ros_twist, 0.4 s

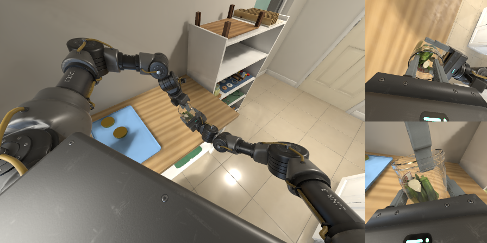R 573 219 142, 52 83 -22, 83 -42 36, 82. L 561 227 199, 23 -32 -92, -33 -91 23, 35. Base. Head 26 53. Camera 117 33 722, 54 26 -80, 43 -90 0

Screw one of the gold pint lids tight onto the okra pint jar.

right_twist: {linear: {x: 0.002, y: -0.003, z: -0.001}, angular: {x: 0.02, y: 0.02, z: 0.00}}
right_gripper: {position: 0.070}
left_twist: {linear: {x: -0.040, y: 0.150, z: 0.079}, angular: {x: 0.03, y: 0.02, z: 0.29}}
left_gripper: {position: 0.035}
cmd_vel: {linear: {x: 0.000, y: 0.000}, angular: {z: 0.000}}
head: {pan: 0.00, tilt: 0.00}
